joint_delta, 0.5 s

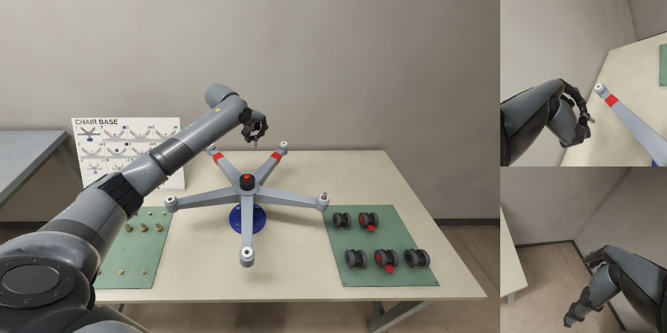R joints -2 69 22 108 50 -87 40, 498 -578 371, 0 -1 -100, 82 -57 0, 96, tips 17 -13 122, 29 106 123, 6 107 125, -18 107 121. L joints 41 45 -26 83 52 -62 8, 722 264 254, 8 -4 -100, -94 33 -9, 0, tips 17 -34 107, 25 -54 109, 6 -45 64, -13 -42 57. Torso joints 682. Base. Head 23 43. Camera 127 32 716, 67 28 -68, 39 -92 0

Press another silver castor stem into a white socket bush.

R499500501502500499500500 L664360425257461554498501t501495498i500505497m500500501r500501500 B500500500
